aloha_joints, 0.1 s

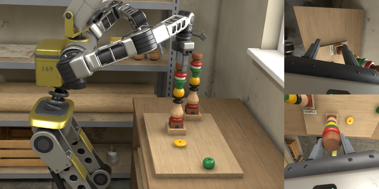R joints 116 9 -98 67 -65 97 36, 483 -14 332, 0 0 -100, 38 -93 0, 46. L joints 128 63 -104 134 -93 97 -32, 376 265 299, 41 24 -88, 91 -21 37, 60. Torso joints 367. Base. Camera 311 -1813 921, 1 93 -37, 100 1 5
[2.232, 1.095, -1.823, 2.343, -1.618, 1.693, -0.560, 0.55, 2.026, 0.150, -1.705, 1.173, -1.132, 1.686, 0.634, 0.42, 0.367, 0.000, 0.000, 0.000]

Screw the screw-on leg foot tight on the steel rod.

[2.232, 1.095, -1.823, 2.343, -1.618, 1.693, -0.560, 0.55, 2.055, 0.146, -1.753, 1.175, -1.090, 1.660, 1.110, 0.33, 0.367, 0.000, 0.000, 0.000]
